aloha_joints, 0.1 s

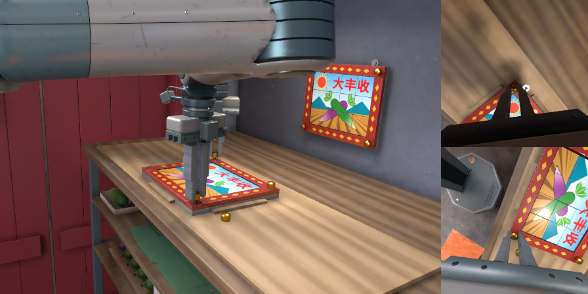R joints 96 27 -102 117 -90 79 -20, 508 -76 57, 0 0 -100, 95 32 0, 18. L joints 101 30 -113 82 102 -74 112, 697 207 58, 0 0 -100, 89 -45 0, 19. Torso joints 632. Base. Camera 190 -777 350, 46 86 -24, 89 -46 4
[1.757, 0.528, -1.972, 1.434, 1.775, -1.290, 1.950, 0.14, 1.671, 0.473, -1.779, 2.036, -1.568, 1.387, -0.342, 0.14, 0.632, 0.000, 0.000, 0.000]

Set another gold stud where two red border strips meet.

[1.752, 0.528, -1.973, 1.433, 1.771, -1.285, 1.950, 0.00, 1.667, 0.472, -1.782, 2.034, -1.573, 1.385, -0.341, 0.00, 0.632, 0.000, 0.000, 0.000]
